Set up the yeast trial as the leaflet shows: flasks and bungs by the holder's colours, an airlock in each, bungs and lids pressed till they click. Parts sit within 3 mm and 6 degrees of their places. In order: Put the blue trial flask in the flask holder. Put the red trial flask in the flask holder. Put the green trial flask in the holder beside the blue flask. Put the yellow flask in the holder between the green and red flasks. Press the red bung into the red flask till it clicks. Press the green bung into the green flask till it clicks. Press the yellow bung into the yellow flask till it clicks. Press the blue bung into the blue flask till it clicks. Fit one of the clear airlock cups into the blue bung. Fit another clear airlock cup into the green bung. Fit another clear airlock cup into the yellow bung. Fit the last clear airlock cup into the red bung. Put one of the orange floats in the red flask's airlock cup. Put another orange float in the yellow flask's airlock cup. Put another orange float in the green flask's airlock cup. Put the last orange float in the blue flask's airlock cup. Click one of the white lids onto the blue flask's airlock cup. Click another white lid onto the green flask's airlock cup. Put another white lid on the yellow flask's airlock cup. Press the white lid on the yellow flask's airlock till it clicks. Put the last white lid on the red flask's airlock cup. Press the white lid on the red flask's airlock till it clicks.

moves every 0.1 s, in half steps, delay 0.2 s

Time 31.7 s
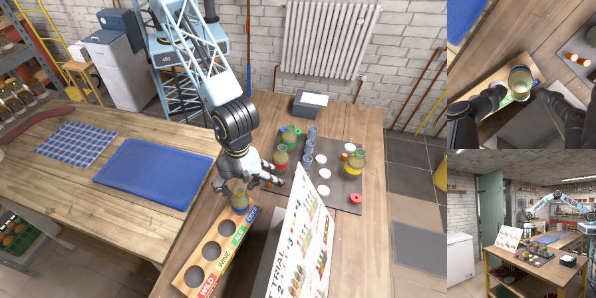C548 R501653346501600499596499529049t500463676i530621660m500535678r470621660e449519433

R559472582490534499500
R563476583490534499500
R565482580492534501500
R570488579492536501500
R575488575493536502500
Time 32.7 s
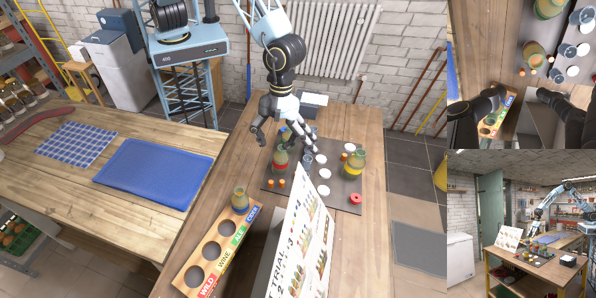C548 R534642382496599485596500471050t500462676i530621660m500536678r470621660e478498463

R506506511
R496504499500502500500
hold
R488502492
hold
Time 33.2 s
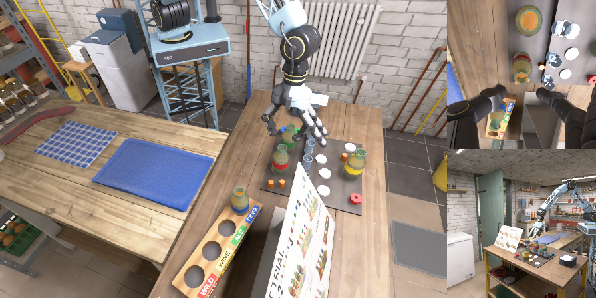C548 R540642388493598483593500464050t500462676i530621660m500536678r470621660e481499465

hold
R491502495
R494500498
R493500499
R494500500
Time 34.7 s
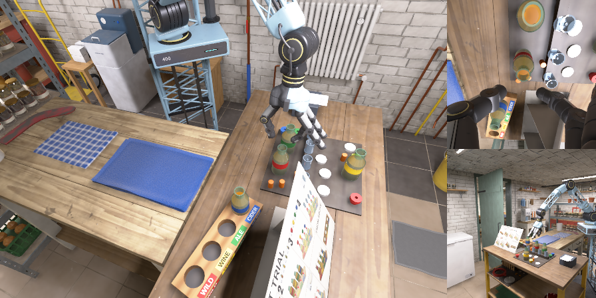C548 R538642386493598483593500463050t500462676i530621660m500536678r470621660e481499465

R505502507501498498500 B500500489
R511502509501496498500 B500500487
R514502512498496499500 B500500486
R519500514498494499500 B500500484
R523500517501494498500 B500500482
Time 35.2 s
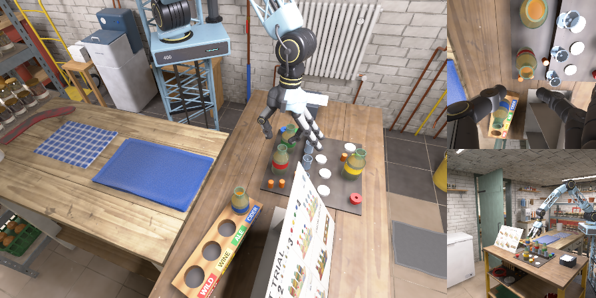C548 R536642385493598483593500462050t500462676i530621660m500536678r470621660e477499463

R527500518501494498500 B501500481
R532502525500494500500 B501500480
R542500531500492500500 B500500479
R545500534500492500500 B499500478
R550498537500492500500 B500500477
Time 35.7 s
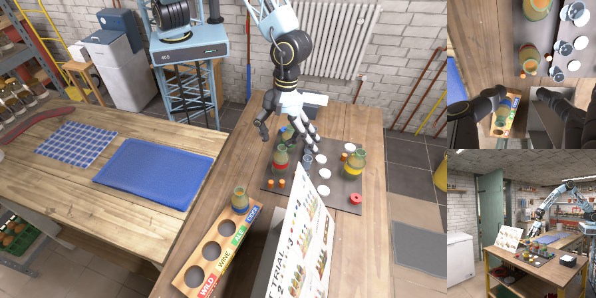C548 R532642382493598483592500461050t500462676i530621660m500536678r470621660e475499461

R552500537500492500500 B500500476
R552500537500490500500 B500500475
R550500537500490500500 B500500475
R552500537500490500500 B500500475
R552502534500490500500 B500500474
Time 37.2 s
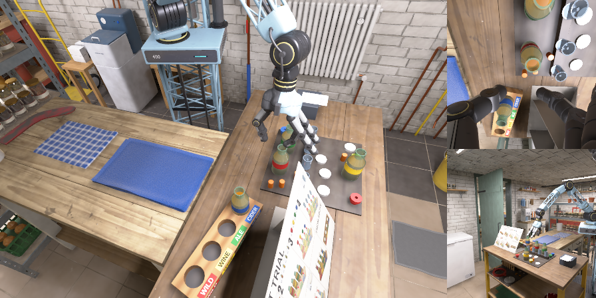C548 R532642382492598483592500461050t500462676i530621660m500536678r470621660e470500460

R540500530498492499500 B500500483
R539500528498492499500 B500500485
R534500524500494500500 B500500486
R534500524500494500500 B500500488
R529500522500494500500 B500500490
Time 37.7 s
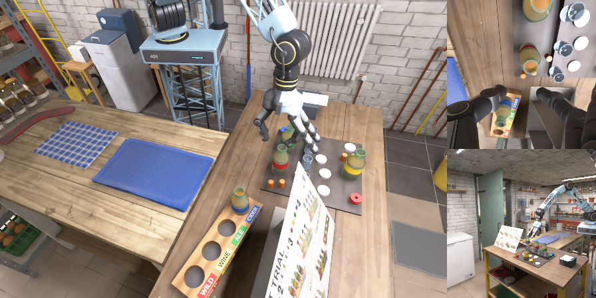C548 R533642383493598483592500462050t500462676i530621660m500536678r470621660e469500460

R526500519500494500500 B500500492
R523502517 B500500494
R518502513501496498500 B500500495
R512500510
R508500509500498500500
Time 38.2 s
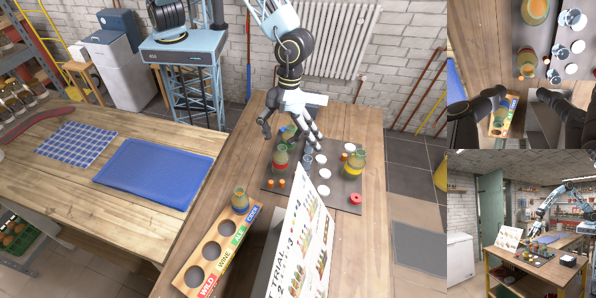C548 R536642385493598483593500463050t500462676i530621660m500536678r470621660e470501460

R508500509
R508502507500498500500
hold
hold
hold
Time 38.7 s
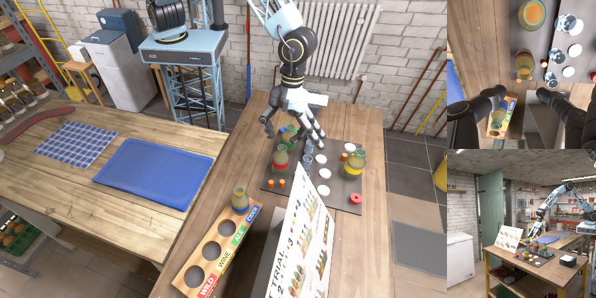C548 R538642386493598483593500464050t500462676i530621660m500536678r470621660e471501461

R497500503
hold
hold
hold
R499500504
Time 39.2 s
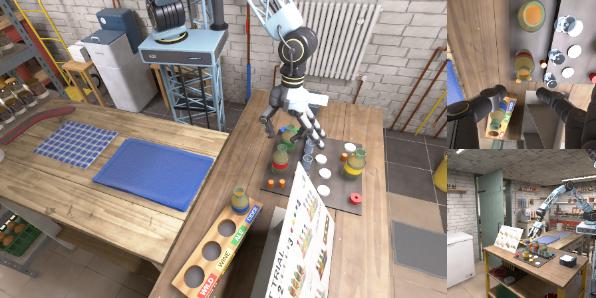C548 R538642387493598483593500464050t500462676i530621660m500536678r470621660e471501461

R500500506 B500500498
R502500504 B500500496
R503502503500498500500 B500500494
R505502504 B500500493
R509500508500498500500 B500500491
R514500512500498500500 B500500489
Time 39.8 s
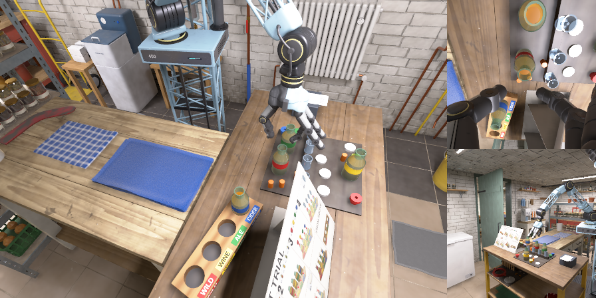C548 R537642386493598483593500464050t500462676i530621660m500536678r470621660e470501460

R518502513500496500500 B500500487
R522502514500496500500 B500500485
R528502516500496500500 B500500484
R536502520500494500500 B500500483
R541504522500494500500 B500500481
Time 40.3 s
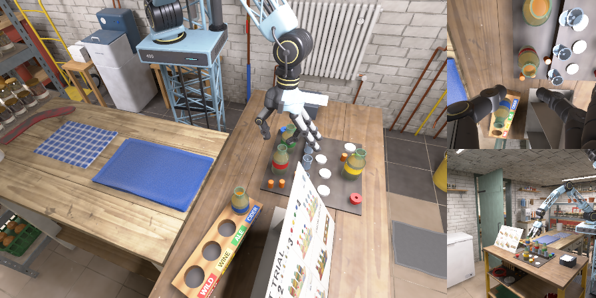C548 R533642384493598484592500462050t500462676i530621660m500536678r470621660e470502459

R546506524500494500500 B500500480
R550506525500492500500 B500500478
R543500527500492500500 B500500477
R540496530500492500500 B500500476
R546498532500492500500 B500500476
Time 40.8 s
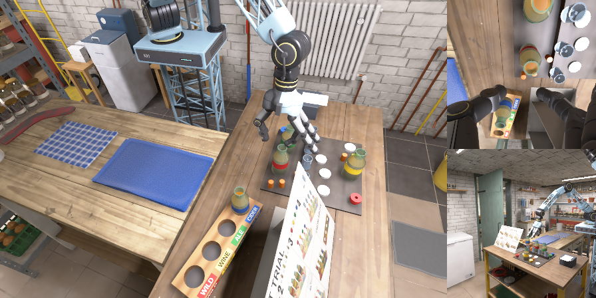C548 R533643383493598484592500461050t500462676i530621660m500536678r470621660e469505457

R551500533500492500500 B500500475
R552500534500490500500 B500500475
R552498534500490500500 B500500474
R554500536500490500500 B500500474
R554500536500490500500 B500500474
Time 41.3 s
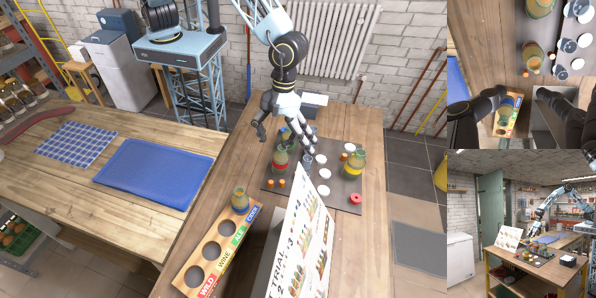C548 R531642382492598484592500460050t500462676i530621660m500536678r470621660e467505456

R555500537498490499500 B500500475
R556500536498490499500 B500500475
R558500537500490500500 B500500476
R555500534500490500500 B500500476
R555498534501490498500 B500500477
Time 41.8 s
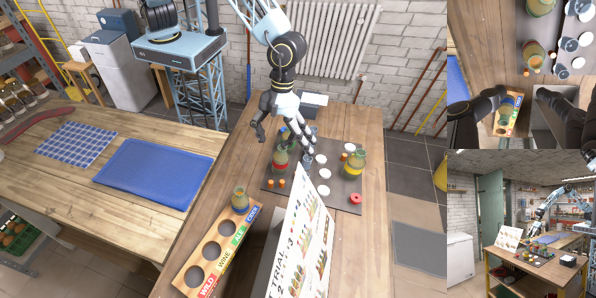C548 R530643382493598483592500460050t500462676i530621660m500536678r470621660e466506456

R551498533501492498500 B500500477
R551498533500492500500 B500500479
R549500532500492500500 B500500480
R549500532500490500500 B500500481
R545500528500492500500 B500500482
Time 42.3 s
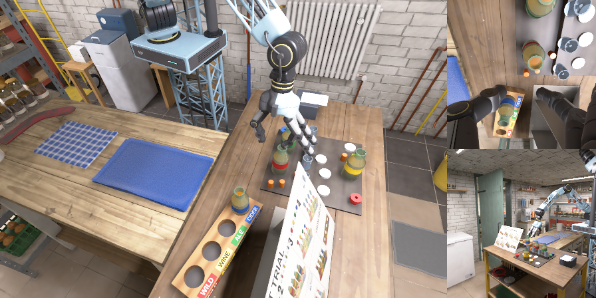C548 R530643382493598484592500460050t500462676i530621660m500536678r470621660e464507455

R543498527500492500500 B500500484
R540498527500494500500 B500500485
R534500524500494500500 B499500485
R528500519500494500500 B499500486
R524500515 B499500488
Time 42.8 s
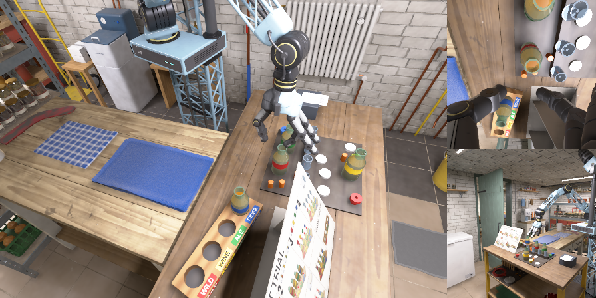C548 R532642383493598484592501461050t500462676i530621660m500536678r470621660e465508455

R524498515500496500500 B499500491
R524500515498496499500 B499500493
R521500515498496499500
R515500510 B499500498
R512498508500498500500
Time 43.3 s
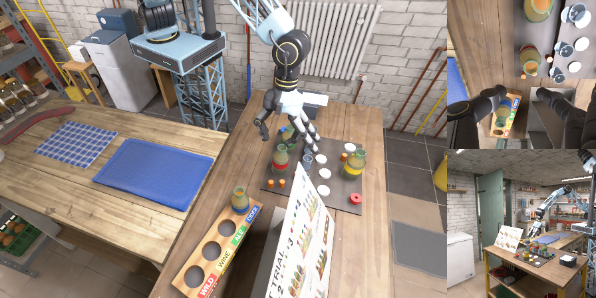C548 R534643384493598483592500462050t500462676i530621660m500536678r470621660e465508456

R509498508
R508500507500498500500
hold
hold
R499498502
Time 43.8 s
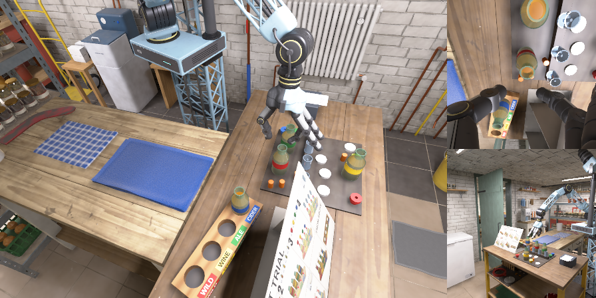C548 R536643386493598483593500463050t500462676i530621660m500536678r470621660e466508456

hold
hold
hold
R507512504496500502500
R515522507492500503500
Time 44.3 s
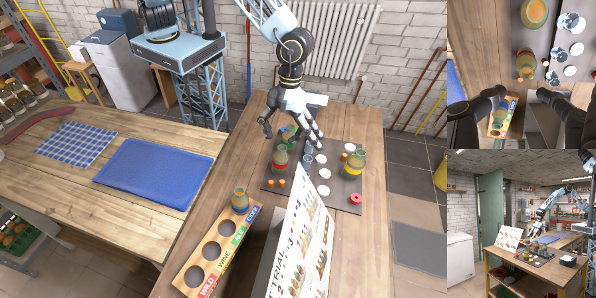C548 R536642386493598483593500463050t500462676i530621660m500536678r470621660e466508456

R518532510492500503500
R513530506493500502500
R502518501
R502506501
hold
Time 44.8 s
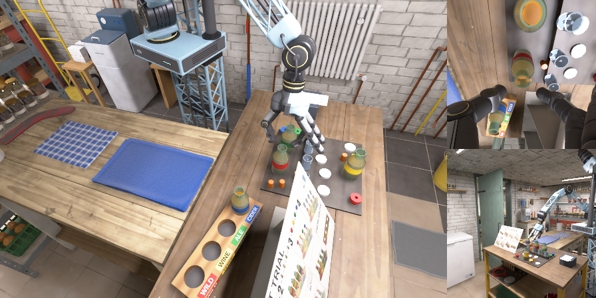C548 R539649387491597478593500463050t500462676i530621660m500536678r470621660e472511458

hold
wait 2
R500498500
R504498498
R507498495
R505498497
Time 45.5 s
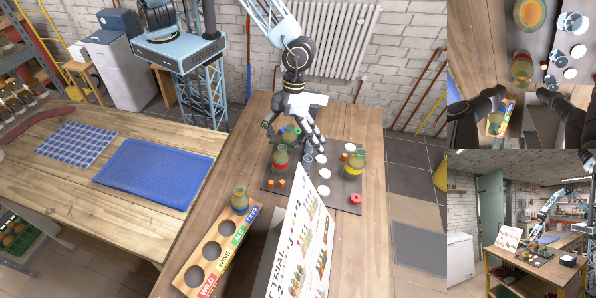C548 R540649387491597478593500463050t500462676i530621660m500536678r470621660e473511458

hold
hold
R499512502
R499526502
R497536500
R497536500
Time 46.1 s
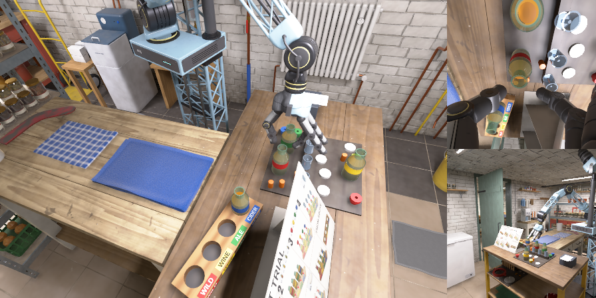C548 R540650387491597478593500463050t500462676i530621660m500536678r470621660e474513457

R497534500
R499528502
R500516500
hold
hold
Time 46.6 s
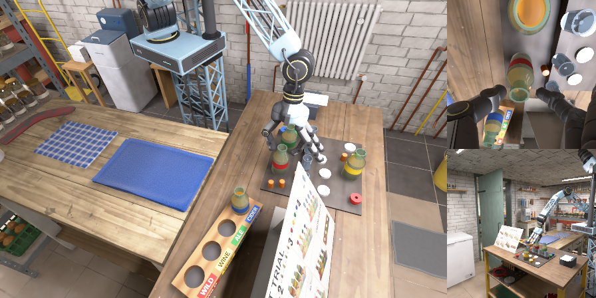C548 R540659386491597478593500463050t500462676i530621660m500536678r470621660e476517455

R500500503t500502500i500503497m500498500r500503497
Rt500506500m500494500
Rt500509500m500491500
Rt500511500i500504496m500489500
Rt500502499m500497499
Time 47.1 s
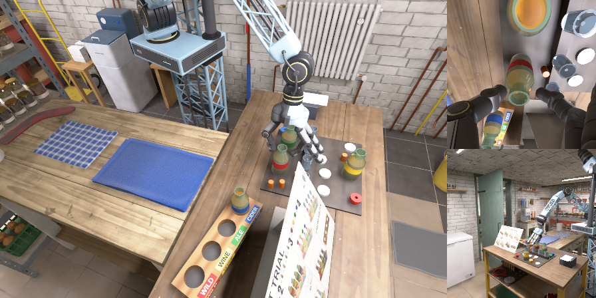C548 R540659387491597478593500463044t500465676i530620661m500533678r470621661e476517455

R500498500t500506498i500502498m500490497r500502498
Rt500512496i500499501m500482493r500499501
Rt500518494i500495504m500475490r500495504
Ri500494505r500493505
Rt500519493i500493505m500474490r500492506
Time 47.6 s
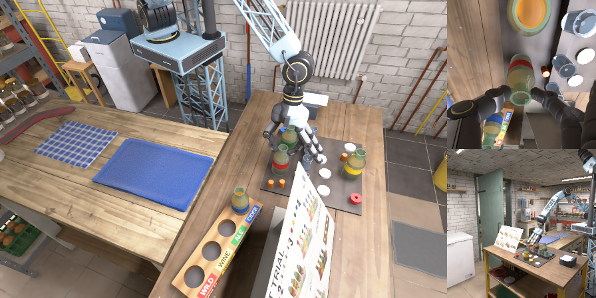C548 R540659386491597478593500463028t500472675i530618663m500523677r470618663e476517455

Ri500494505r500492505
Ri500494504r500492505
Ri500495503
R497496500i500498501r500494504
R491482498r500494503
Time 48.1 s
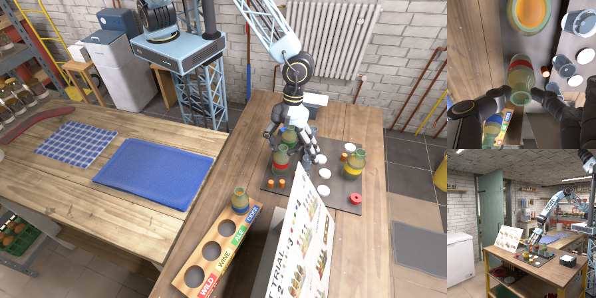C548 R540659386491597478593500463027t500473675i530608670m500523677r470607671e476517455

R481466494
R455452485
R427446474i500505497r500497501
R408442466r500496502
R402444463502498501500
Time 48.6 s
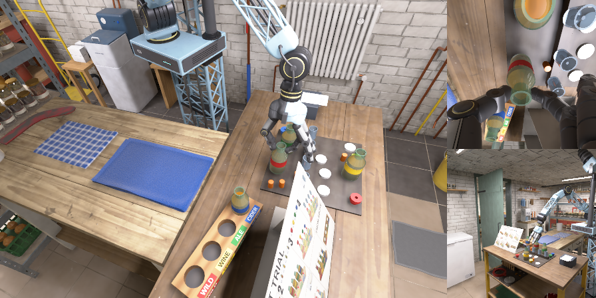C548 R534653384491597477593500463027t500473675i530603673m500523677r470600674e469510456

R402448460502494501500m500474489r500496501
R402450458500492500500
R403454450500492500500
R404460446502492501500
R408468439502492501500
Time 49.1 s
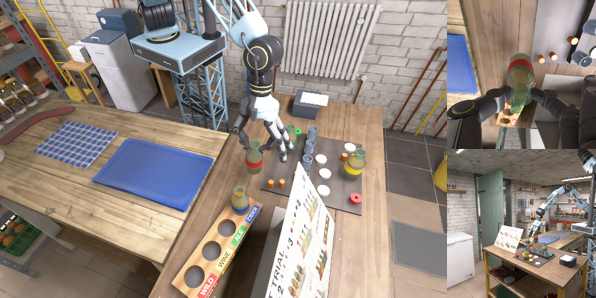C548 R509639373493597477595500468027t500473675i530608670m500523677r470594676e450501456

R410476430500492500500
R416484420500490500500
R425492412500490500500
R438502404500492500500
R444508399500492500500
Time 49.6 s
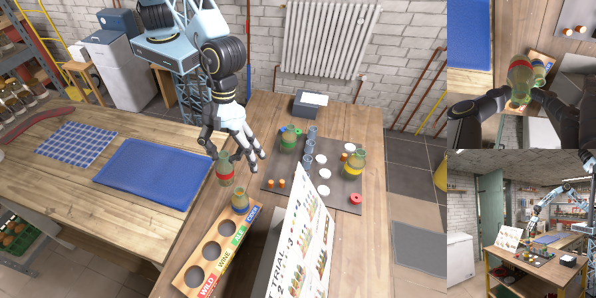C548 R487633355494597477597500476027t500473675i530608670m500523677r470594676e435503450

R454512394498492499500
R461516392498492499500
R467520392497492500500
R469522392497490500500
R474524393497490500500
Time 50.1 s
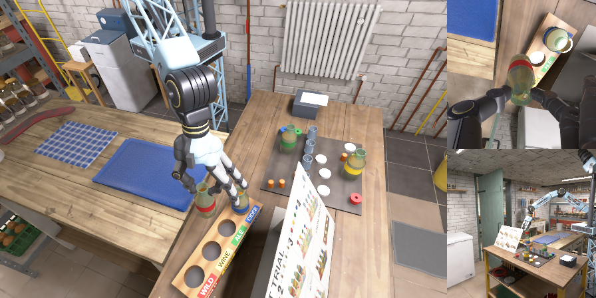C548 R474636328496597478599500483027t500473675i530608670m500523677r470594676e428521435

R477522395497492500500
R482522405497492500500
R485518416497492500500
R488518431497494500500
R492516451
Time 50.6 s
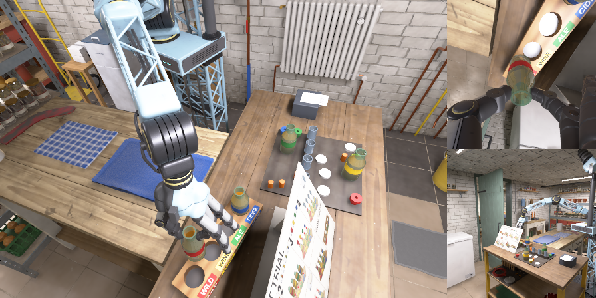C548 R468643301498597478600500491027t500473675i530608670m500523677r470594676e430548421

R496514470497498500500
R499506486
hold
hold
hold
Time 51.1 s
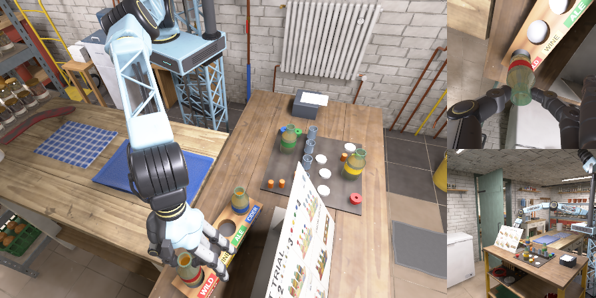C548 R466647292498597477600500493027t500473675i530608670m500523677r470594676e433561417

R500496503
hold
R499506504500500497500
R498518506498500493500
R496524507
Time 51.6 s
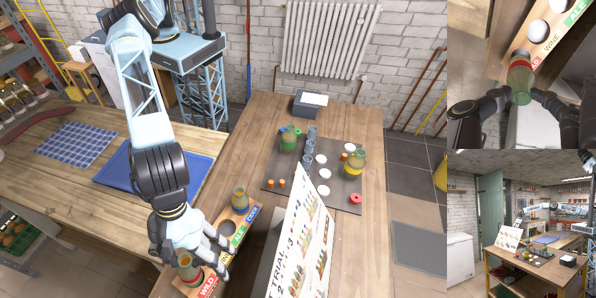C548 R466647292498597476600500493027t500473675i530608670m500523677r470594676e433560417

R496520505498500496500
R500518503
R499518502
R499522502
R500526503
